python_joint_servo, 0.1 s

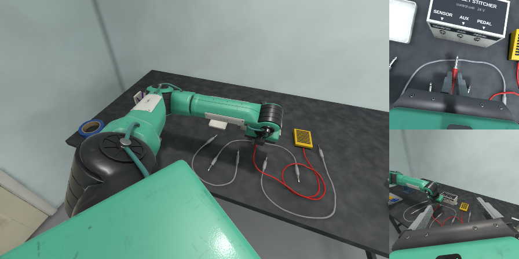R joints 36 22 -21 133 -121 67 -13, 516 -31 332, 48 86 -18, 87 -43 26, 110. L joints 59 54 -68 113 -131 92 89, 584 323 52, 31 22 -93, 59 -81 0, 11. Torso joints 600. Camera 101 69 595, 40 59 -70, 83 -56 0
right.servo_j([0.625, 0.387, -0.366, 2.322, -2.105, 1.162, -0.228])
right.gripper.move(0.110)
left.servo_j([1.024, 0.951, -1.195, 1.964, -2.278, 1.611, 1.557])
left.gripper.move(0.011)
torso.move(0.600)

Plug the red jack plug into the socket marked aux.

right.servo_j([0.626, 0.387, -0.366, 2.323, -2.104, 1.163, -0.228])
left.servo_j([1.051, 0.957, -1.211, 1.900, -2.273, 1.564, 1.500])
left.gripper.move(0.000)
